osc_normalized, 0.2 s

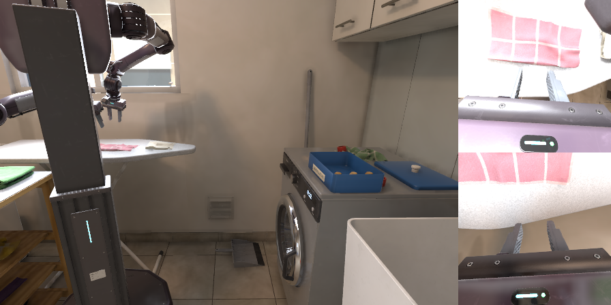R 546 -125 177, 36 7 -93, 40 89 22, 40. L 397 -39 175, 33 -21 -92, -48 -87 3, 40. Base. Camera -967 -122 407, 86 -41 -30, -43 -90 0

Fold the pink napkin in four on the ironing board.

[-0.037, 0.015, -0.163, 0.012, 0.199, -0.013, 0.27, 0.046, -0.026, -0.162, 0.064, 0.070, -0.028, 0.27, 0.000, 0.000, 0.000]
